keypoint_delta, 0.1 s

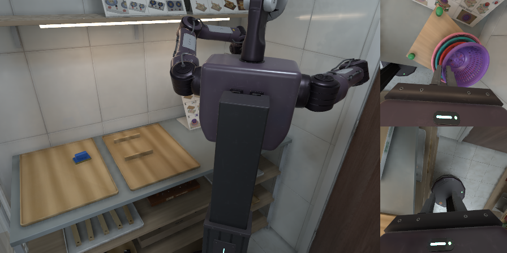R 394 661 1053, 1 100 0, 74 0 -67, 42. L 280 463 1368, 15 98 14, 71 -21 67, 11. Base. Camera 823, 1 48 88, 100 -2 0

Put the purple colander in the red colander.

R500500500500500501500500501 L521536505496503489509498506 B500500500
